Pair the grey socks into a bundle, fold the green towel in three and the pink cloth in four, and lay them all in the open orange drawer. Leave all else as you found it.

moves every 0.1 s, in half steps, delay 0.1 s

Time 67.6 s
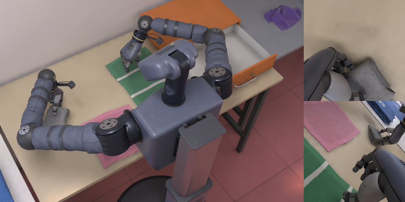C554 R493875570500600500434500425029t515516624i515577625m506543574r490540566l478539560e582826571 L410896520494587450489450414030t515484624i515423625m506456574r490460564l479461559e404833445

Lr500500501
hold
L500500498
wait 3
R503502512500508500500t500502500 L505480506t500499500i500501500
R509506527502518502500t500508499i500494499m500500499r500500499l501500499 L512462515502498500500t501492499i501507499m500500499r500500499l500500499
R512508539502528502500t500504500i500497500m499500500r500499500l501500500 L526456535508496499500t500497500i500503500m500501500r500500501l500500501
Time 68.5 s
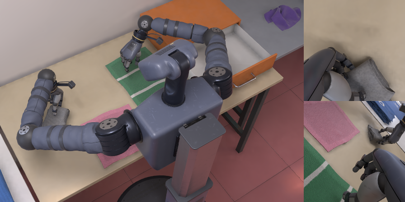C554 R493875570500600500433500426028t515517624i515577625m506543574r490540566l478539560e583826571 L410895520494587450489450414029t515484624i515423625m506456574r490460566l479461559e404832445

R515510545502532502500t500506500i500495500m500500499r500500499 L538464554510494499500t500493499i500506500m500500499r499500500l501500500
R515510549502534502500t501512498i501489499m500500497r500500497l500500498 L547476567512492499500t500486497i501513498m500500497r500500498l500500498
R513512551504536504500t500502500i500498500m500500501r500501500l499500500 L550488573514490499500t500497500i500502500m500499500r499500500l500500499
R513512551504536502500t500495500i500503500r500500501l500500501 L552494573514490499500t500505501i500495501m500500502r500500501l500500501
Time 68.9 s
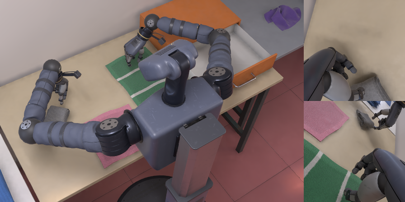C554 R496877580499600502418500443017t515525624i516570625m506543573r490540565l479539559e589826570 L418887531496590456492456411016t515475623i515431625m506457573r490460565l479461559e405832452

R513510549504534502500i499506501m500500502 L552498573514492500500m500500502
R513510549504536502500 L552498573516492500500
R513512549504536502500e520492498 L552500573516492500500e528504551
R515512549504534500500 L552500573514492500500
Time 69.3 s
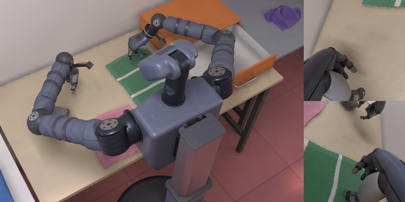C554 R499880591499600505406501467022t515521624i515573625m506543574r490540566l479539560e594826569 L429887547499594466498466406022t515479624i515427626m506456574r490460566l479461560e411835463

R513510551504534500500 L552498573514492500500
R513512549504536500500 L554500573514490500500
R513510549504536502500 L552500573516490500500
R513510549504536502500 L552500573516492500500
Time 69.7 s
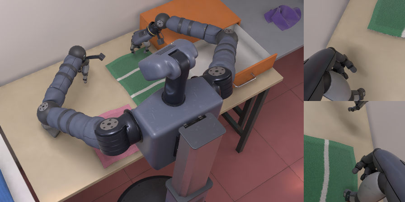C554 R502882602501600507400501493023t515520624i515573625m506543574r490540566l479539560e596825568 L441887564501597476505476403023t515479624i515427626m506456574r490460566l479461560e418836475

R513510549504536500500 L554500573514492502500
R513512549504534498500 L554502573514490502500
R513516551506534497500 L552506573516490502500e551498549
R513522549506534497500 L547518567514492502500
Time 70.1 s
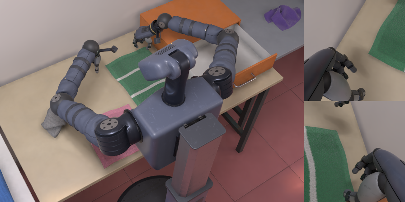C554 R505885613503600509402501520023t515520624i515573625m506543574r490540566l479539560e597825568 L452887580502599486511486402023t515479624i515427626m506456574r490460566l479461560e429837486

R511530547504534500500 L543528560512494503500
R510540541502530500500 L535540547510494501500
R510548533502524498500e480512502 L526544535508496501500
R507546525504518498500 L517540524506498501500
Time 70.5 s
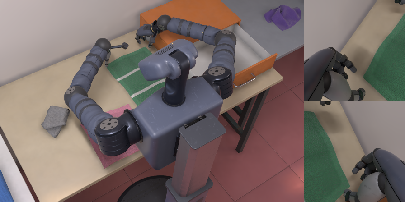C554 R508891623507599510410502543023t515520624i515573625m506543574r490540566l479539560e594827568 L462893594501600495517495402023t515479624i515427626m506456574r490460566l479461560e441838495

R504534518504512500500 L512528515504498502500e521500512
R503520508502508500500 L505514508
hold
R500498498500500500500
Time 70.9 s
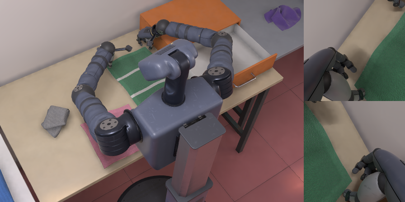C554 R509899627509599511415502553023t515520624i515573625m506543574r490540566l479539560e591830568 L464899598500600498518498402023t515479624i515427626m506456574r490460566l479461560e447839498

L500500498
hold
R498502500498500500500 L500502500
R494514501487498507500 L498512496500498500500e498498500
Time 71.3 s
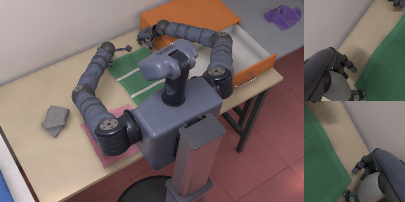C554 R509899627509599511415502553023t515520624i515573625m506543574r490540566l479539560e591830568 L464899598500600498518498402023t515479624i515427626m506456574r490460566l479461560e447839498

R488524499477498514500 L495524494e496496498
R490522499483498512500 L496522496500498500500e498496500
R496514500 L498514498e500496502
L500506500e500494500
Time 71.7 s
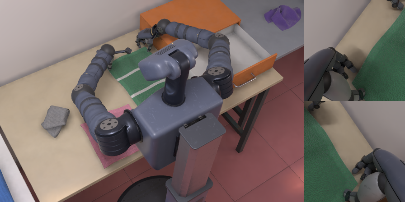C554 R507903627502600500414502551023t515520624i515573625m506543574r490540566l479539560e588832568 L464903597500600498519498402023t515479624i515427626m506456574r490460566l479461560e446838498

hold
R502504500t500500501
hold
R500504500
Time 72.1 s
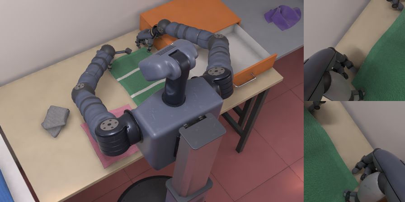C554 R507903627501600500414501551023t515520624i515573625m506543574r490540566l479539560e588833568 L464903597500600498519498402023t515479624i515427626m506456574r490460566l479461560e446838498

R500506500 L500506500i499500500
R500508500 L500508500
L500510500
hold
R502510502 Lt501501501
hold
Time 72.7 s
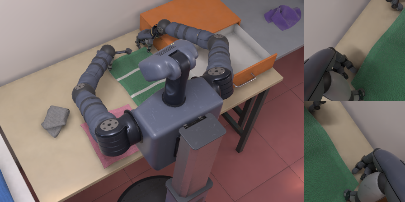C554 R507903626501600500414501551022t515521625i515573625m506543574r490540566l479539560e587833568 L464903597500600498519498402023t514479624i515427625m506456574r490460566l479461560e447838498

hold
Rt500499500
Rt500505500i500496500 Lt501495500i500505500
R500510500i500495500 Lt501494500i500506500
Rt500505500i500495500 Li500506500
R500512502t500506500i500495500 Lt501493500i500506500
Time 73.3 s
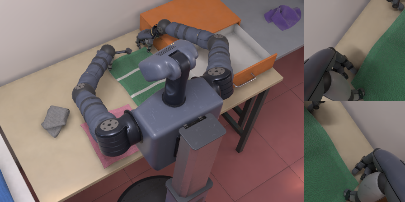C554 R507903626501600500414501551020t515522625i515570626m506543574r490540566l479539560e587833568 L464903597500600498519498402020t514478625i515430626m506457574r490460566l479461560e447838499

Rt501507500i500495500 L496512502t501498500i500506500
Rt500502500i500494500 Lt501498499i500506500
Rt500502499i500494500 Li501507500
Ri500494500 Li501507500
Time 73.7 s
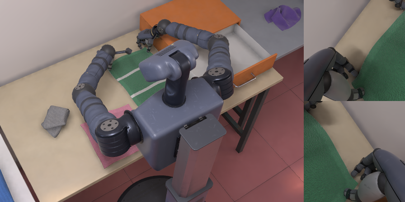C554 R508903626502600500414502551016t515523625i515565626m506543574r490540566l479539560e587833568 L464903597500600498519498402016t514477625i515437626m506457574r490460566l479461560e447838499

Ri500494500 Lt501498500i501507500
Ri501494500 L498512498500500500500i501508499
Rt500502500i501493500 L498514498i501509499
Ri501493499 Li501509499
